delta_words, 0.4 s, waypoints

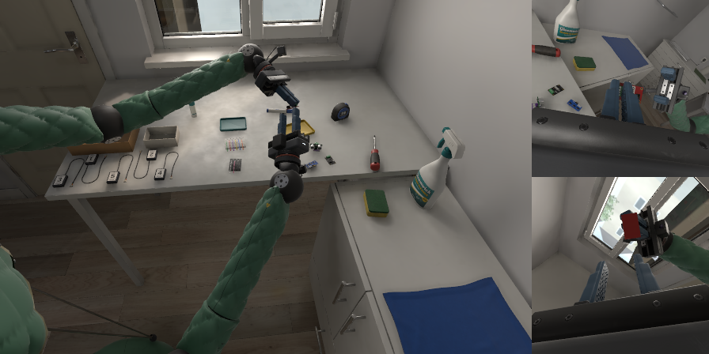R 69 483 677, 6 -39 92, -68 66 32, 38. L 87 496 767, 65 32 -69, -61 -34 -72, 6. Camera 746, 0 74 68, 100 -1 0

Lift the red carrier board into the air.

R right 0 L left 4 up 29 near 19 tipnear 7 cw 2 tipright 4 close 6
